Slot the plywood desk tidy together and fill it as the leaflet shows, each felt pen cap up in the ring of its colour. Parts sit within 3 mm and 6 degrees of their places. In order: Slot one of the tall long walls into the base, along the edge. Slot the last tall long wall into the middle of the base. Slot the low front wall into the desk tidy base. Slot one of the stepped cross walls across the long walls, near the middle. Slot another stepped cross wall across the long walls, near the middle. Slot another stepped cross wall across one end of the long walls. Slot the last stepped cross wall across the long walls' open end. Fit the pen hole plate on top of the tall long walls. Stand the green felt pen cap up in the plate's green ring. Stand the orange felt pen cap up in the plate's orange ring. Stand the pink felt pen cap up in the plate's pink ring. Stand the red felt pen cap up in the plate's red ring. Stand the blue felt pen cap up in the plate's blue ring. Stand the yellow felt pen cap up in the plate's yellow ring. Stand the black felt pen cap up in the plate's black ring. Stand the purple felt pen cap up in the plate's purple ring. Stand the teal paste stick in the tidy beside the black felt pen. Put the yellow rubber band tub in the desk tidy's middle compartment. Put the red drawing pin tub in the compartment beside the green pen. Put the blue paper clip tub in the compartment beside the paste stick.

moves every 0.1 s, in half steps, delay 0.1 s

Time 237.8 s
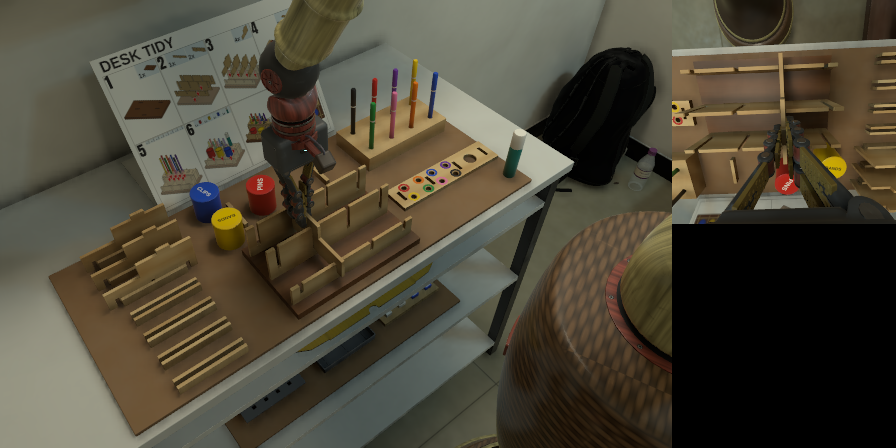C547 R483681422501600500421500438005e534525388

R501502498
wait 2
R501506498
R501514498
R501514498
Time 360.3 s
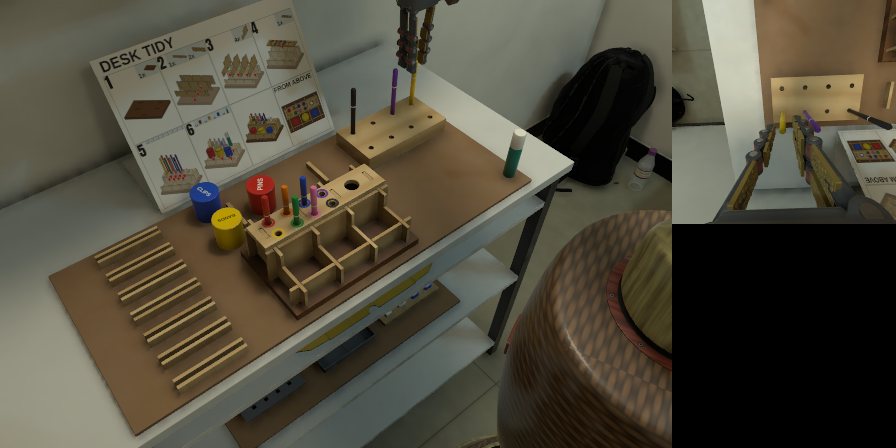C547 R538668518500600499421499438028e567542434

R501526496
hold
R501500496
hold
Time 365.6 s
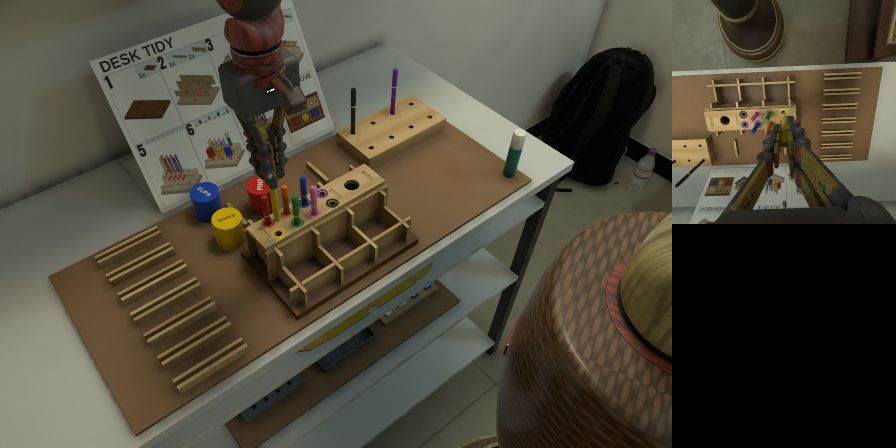C547 R475644408501600500421500438007e545505372

hold
hold
hold
R506496502
R506498505
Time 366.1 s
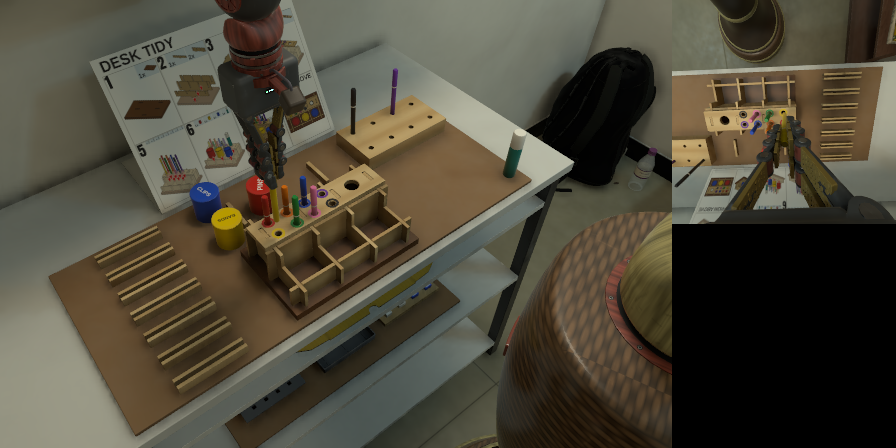C547 R475644408501600500421500438007e544505372

hold
hold
hold
hold
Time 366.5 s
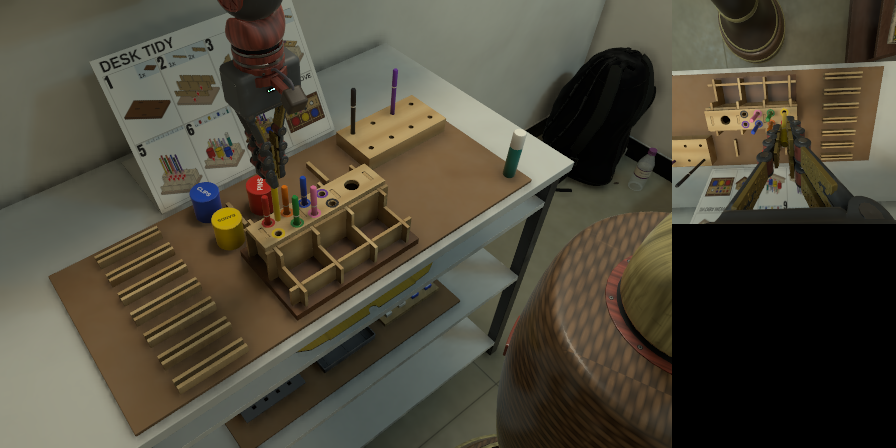C547 R475644409501600500421500438007e545505372

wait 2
R501520506
R500542510500498500500
R499544507
R499528504
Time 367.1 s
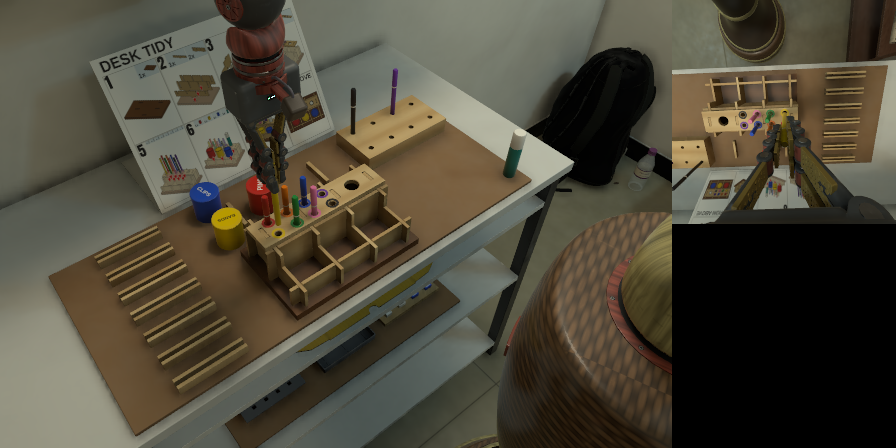C547 R475649410501600499422501438007e542508374

R503514500
R506508499
R506506499
R504508501
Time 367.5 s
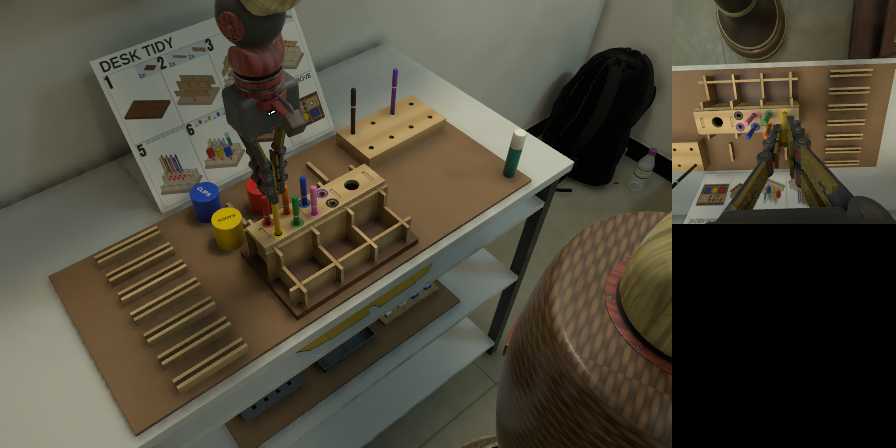C547 R474654410501600500422500438007e540510375

R502506501
hold
hold
hold
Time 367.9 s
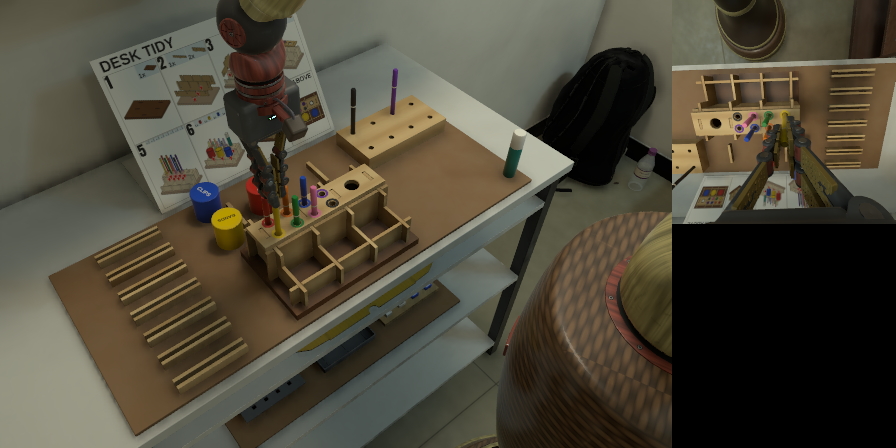C547 R474656410501600500422501438007e539511375

R503514500
R503536500
R503554500
R502560501499500502500
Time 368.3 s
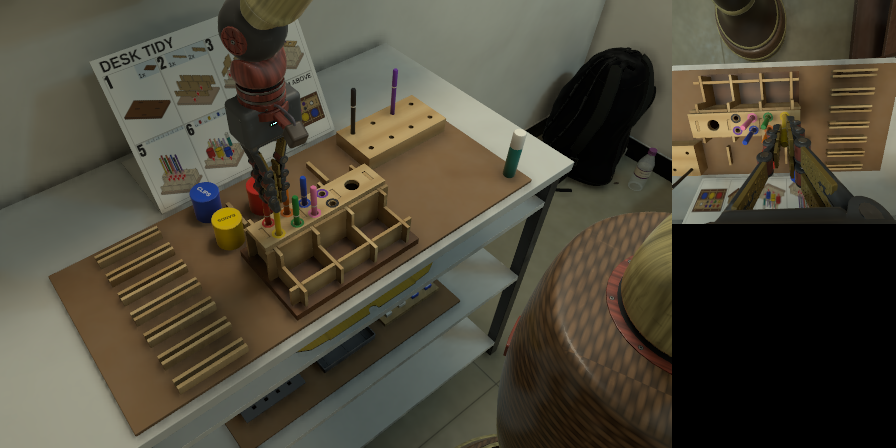C547 R475660410501600500422501438007e537513376

R503554500
R504542501
R504524501
R503512500
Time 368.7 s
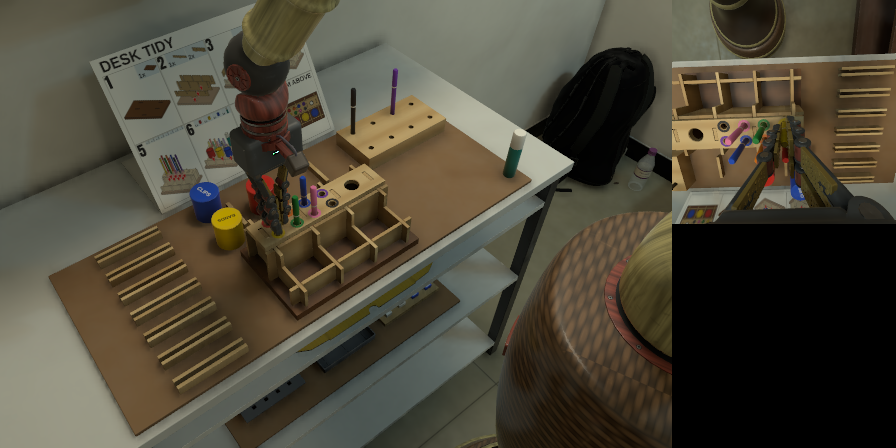C547 R474672410501600499422500438007e532520379

R503504500
hold
hold
R503502500500500500512
